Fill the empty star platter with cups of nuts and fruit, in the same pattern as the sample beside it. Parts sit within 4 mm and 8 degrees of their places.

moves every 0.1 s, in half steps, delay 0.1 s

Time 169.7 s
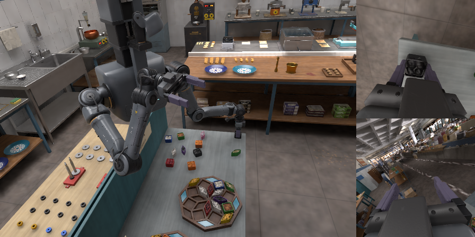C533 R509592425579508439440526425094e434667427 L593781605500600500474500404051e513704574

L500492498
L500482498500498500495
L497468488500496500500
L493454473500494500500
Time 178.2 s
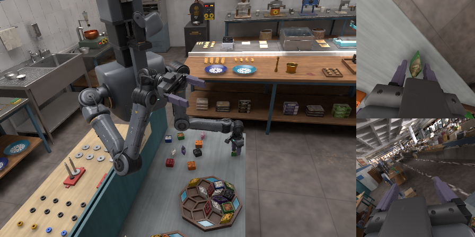C533 R509592425579508439440526425094e434667427 L579781555500600500535500406046e490709557

L500500500500500500481
L500500500
hold
hold
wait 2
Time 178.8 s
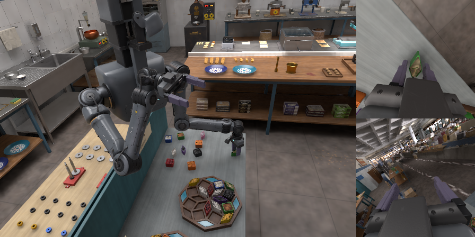C533 R509592425579508439440526425094e434667427 L579781555500600500535500406043e490709557

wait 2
L500498500500500500495
L500492500
L498482498
L493468489500504500500
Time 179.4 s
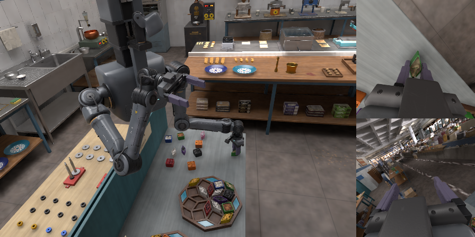C533 R509592425579508439440526425094e434667427 L579780555500600500535500406031e490709557

L486454476500508500500
L473448451500514500500
L461450429500522500500
L451464416500528502500
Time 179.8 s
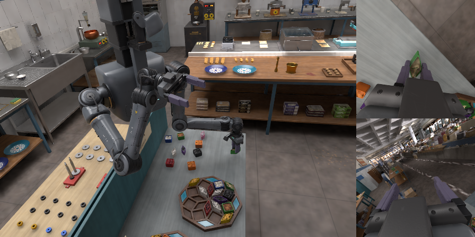C533 R509592425579508439440526425094e434667427 L576770549501600500529500404031e486709556

L447478412500528502500
L445490410500528500500
L443498409500530500500
L441502411500530500500
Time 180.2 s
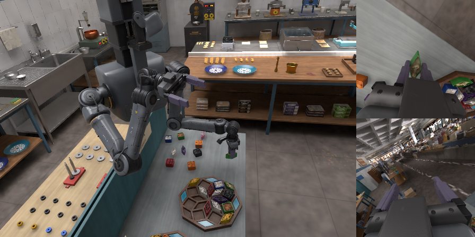C533 R509592425579508439440526425094e434667427 L564765530500600500508500400031e479708560

L441500411498528500500
L441500413498528502500
L441500413500530502500
L439500415500530500500
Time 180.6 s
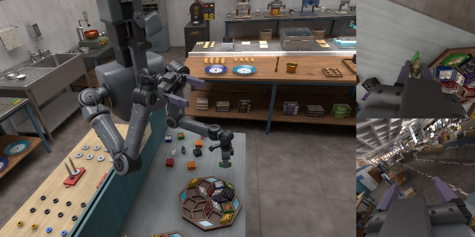C533 R509592425579508439440526425094e434667427 L553765513501600500488500401031e478708564

L437500417498528500500
L435500416498528502500
L435500416500530502500
L435500416500530500500
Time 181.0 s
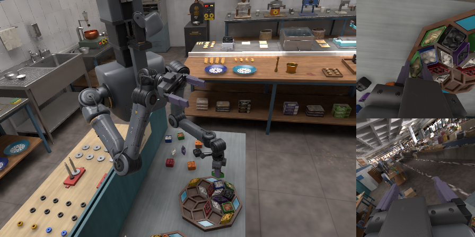C533 R509592425579508439439526425094e434667427 L537765492500600500463500407031e483708565

L432500420500528500500
L430500422500528502500
L430500420498530502500
L428498422498530500500
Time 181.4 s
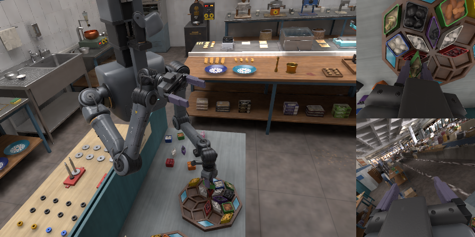C533 R509592425579508439439526425094e434667427 L521765474500600501443501418031e489709558

L428498424500528500500
L426500424500528502500
L426500426500530502500
L429500432498528500500
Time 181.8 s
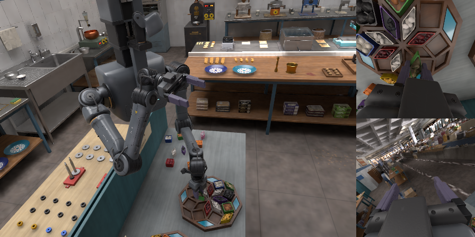C533 R509592425579508439439526425094e434667427 L505765456500600500426500432031e492708545

L438500441498524500500
L456502459500516500500
L474504477500508500500
L489504491500504502500
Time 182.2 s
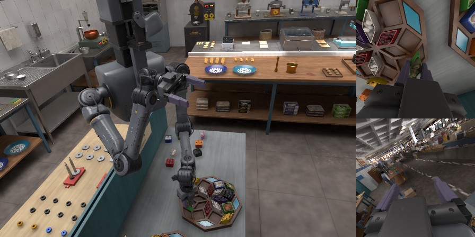C533 R509592425579508439439526425094e434667427 L492765444500600500416500446031e492706534

hold
hold
L500500500
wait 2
L500514500
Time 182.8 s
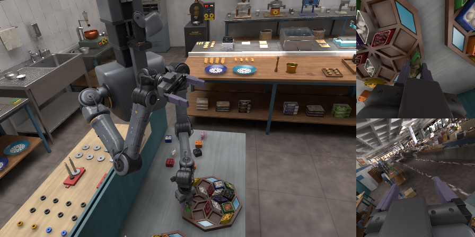C533 R509592425579508439440526425094e434667427 L490766442500600500414500448031e491706532

L502528498
L502536498
L500538500
L500534500
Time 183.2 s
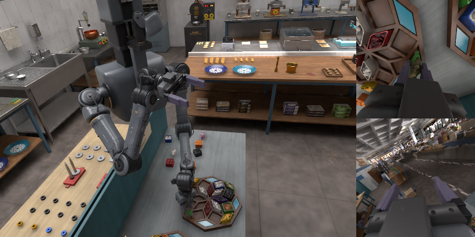C533 R509592425579508439440526425094e434667427 L490771442500600500414500448031e492705531

L502526500
L502516500
L500508500500500500510
L500504500500500500505
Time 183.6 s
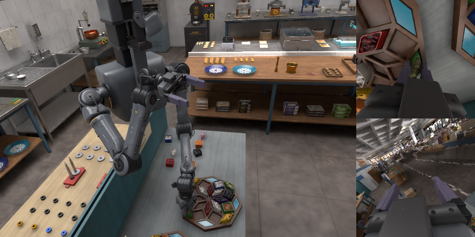C533 R509592425579508439440526425094e434667427 L490777442500600500414500448031e493705531

hold
hold
hold
hold
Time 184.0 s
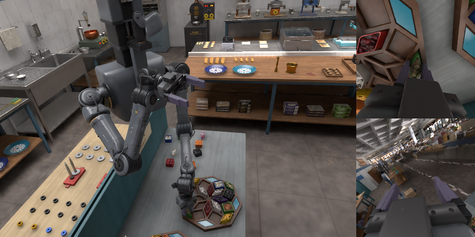C533 R509592425579508439440526425094e434667427 L490778442500600500414500448036e493705530

hold
L500492500
L500482500
L500472502
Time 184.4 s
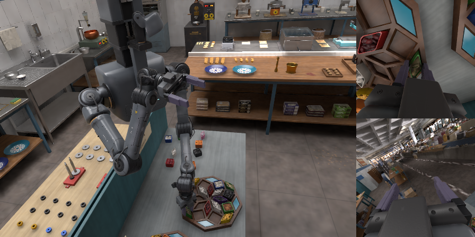C533 R509592425579508439440526425094e434667427 L490776442500600500414500448036e493705531

L500468502500500500510
L501472510500494498500
L502482520500486498500
L504492535500478500500
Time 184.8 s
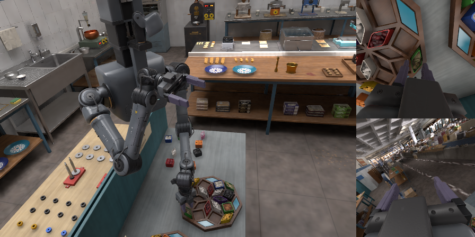C533 R509592425579508439440526425094e434667428 L491770444501600500416500446036e492706533

L505498545500470500500
L507500551500466500500
L506500553500466500500
L508502553500466500500
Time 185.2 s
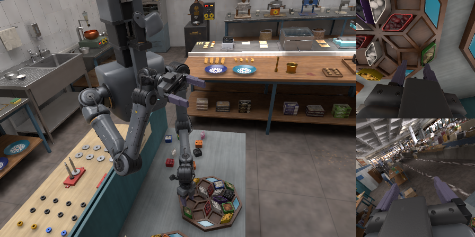C533 R509592425579508439440526425094e434667428 L492769454500600500431500428046e492708543

L508502553500466500500
L508500553500466500500
L509500551500466500500
L507500551500466500500
